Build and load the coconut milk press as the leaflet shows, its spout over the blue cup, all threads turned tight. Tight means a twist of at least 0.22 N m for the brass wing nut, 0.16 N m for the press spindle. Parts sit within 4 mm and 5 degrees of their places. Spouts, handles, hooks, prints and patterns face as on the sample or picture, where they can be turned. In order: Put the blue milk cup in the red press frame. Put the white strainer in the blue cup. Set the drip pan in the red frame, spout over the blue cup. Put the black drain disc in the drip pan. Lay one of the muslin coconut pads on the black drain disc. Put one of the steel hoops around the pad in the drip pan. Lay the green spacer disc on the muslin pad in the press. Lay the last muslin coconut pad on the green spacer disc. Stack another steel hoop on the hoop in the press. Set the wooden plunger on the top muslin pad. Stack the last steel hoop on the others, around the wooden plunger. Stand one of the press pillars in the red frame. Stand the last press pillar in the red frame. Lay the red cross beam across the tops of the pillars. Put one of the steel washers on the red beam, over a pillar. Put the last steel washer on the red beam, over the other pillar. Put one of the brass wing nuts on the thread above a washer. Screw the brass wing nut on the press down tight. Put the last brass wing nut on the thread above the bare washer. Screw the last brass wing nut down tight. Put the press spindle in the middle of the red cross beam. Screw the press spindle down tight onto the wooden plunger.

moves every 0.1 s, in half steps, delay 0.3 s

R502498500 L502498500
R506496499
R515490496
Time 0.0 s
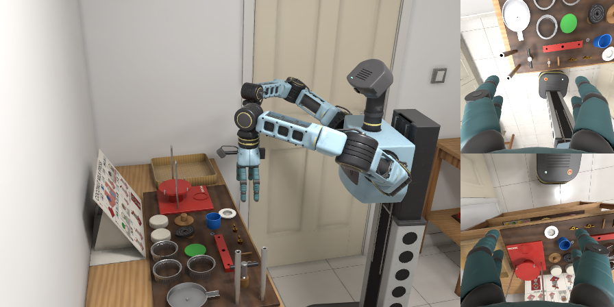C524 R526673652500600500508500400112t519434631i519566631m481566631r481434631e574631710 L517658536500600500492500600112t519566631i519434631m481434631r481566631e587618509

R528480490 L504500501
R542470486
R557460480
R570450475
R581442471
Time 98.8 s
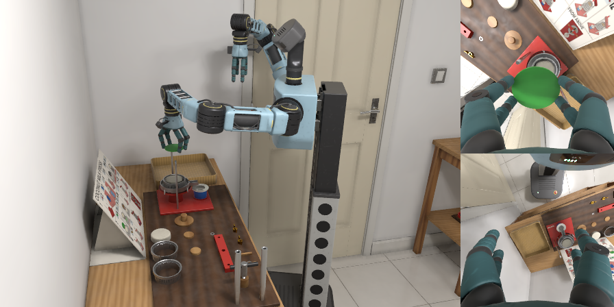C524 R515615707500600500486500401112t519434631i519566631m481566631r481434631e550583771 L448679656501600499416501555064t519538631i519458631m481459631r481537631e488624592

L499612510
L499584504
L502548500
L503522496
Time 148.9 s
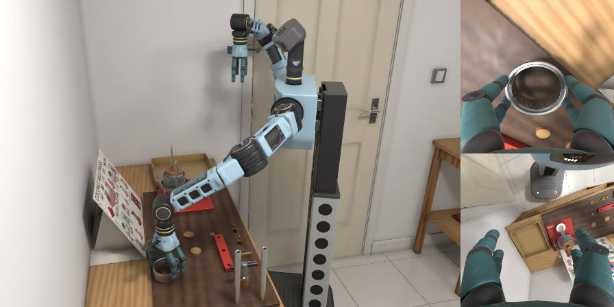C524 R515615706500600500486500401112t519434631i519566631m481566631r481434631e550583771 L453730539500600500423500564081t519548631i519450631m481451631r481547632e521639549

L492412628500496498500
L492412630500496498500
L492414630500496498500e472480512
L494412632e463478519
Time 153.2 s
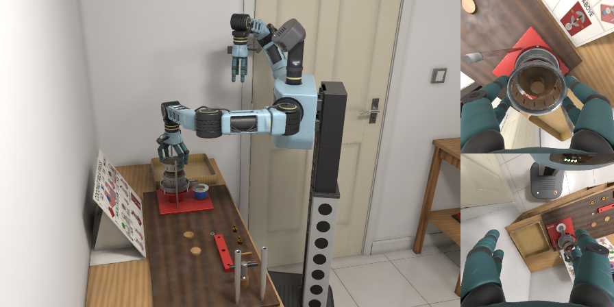C524 R515615707500600500486500401112t519434631i519566631m481566631r481434631e550583771 L446694660500600500415500553081t519548631i519450631m481451631r481547631e487630596

L502508500i501518500m501519500r501484500
L502508500i501518500m501519500r501484500
L502510500i501518500m501519500r501484500
L502510500i501518500m501519500r501484500
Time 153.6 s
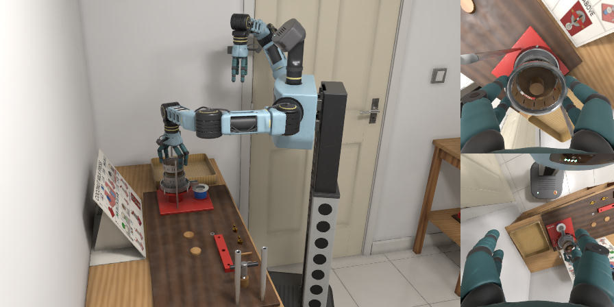C524 R515615707500600500486500401112t519434631i519566631m481566631r481434631e550583771 L446696660500600500415500553081t519548631i519450631m481451631r481547631e487630597

L502510498i501518500m501519500r501484500
L502510498i501518500m501519500r501484500
L502510498i501518500m501519500r501484500
L502512498i501518500m501518500r501484500
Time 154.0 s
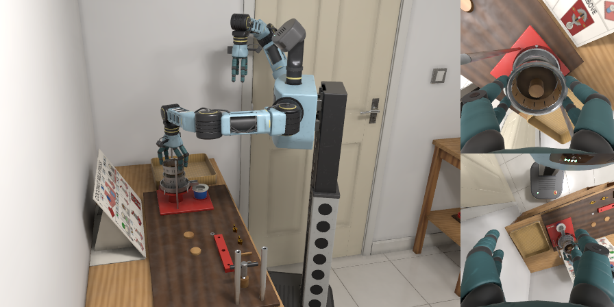C524 R515615707500600500486500401112t519434631i519566631m481566631r481434631e550583771 L446697661500600500415500553081t519548631i519450631m481451631r481547631e487631597

L502512498i501518500m501518500r501484500
L502510498i501518500m501519500r501484500
L502510498i501518500m501519500r501484500
L502510500i501518500m501518500r501484500
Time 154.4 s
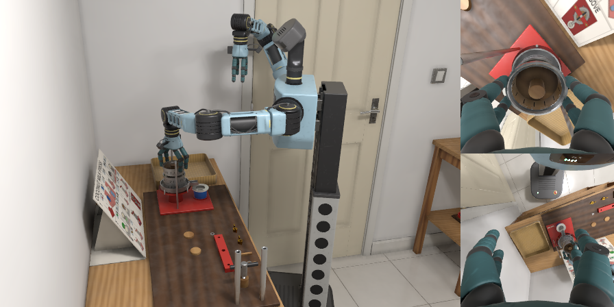C524 R515615707500600500486500401112t519434631i519566631m481566631r481434631e550583771 L446700660500600500415500553081t519548631i519450631m481451631r481547631e487632597

L502510500i501518500m501518500r501484500
Li501518500m501518500r501484500
Li501518500m501519500r501484500
Li501518500m501518500r501484500
